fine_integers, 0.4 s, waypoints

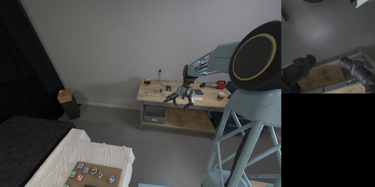R 637 -56 1317, -1 0 -100, 46 89 0, 47, tips 0 -36 176, 30 123 159, 0 34 178, -30 123 159. Base. Head 5 35. Camera 28 210 1845, 81 6 -58, 8 -100 0
63727,-5641,131746,-7346,-30463,-5,4697,0,-3641,17578,3034,12281,15875,0,3386,17782,-3034,12281,15875,0,0,0,787,6161

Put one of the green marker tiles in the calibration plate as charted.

63712,-5521,131727,-7355,-30469,9,4722,0,-3677,17587,3034,12553,15685,0,3349,17804,-3034,12553,15684,-43,-2,1570,788,6162
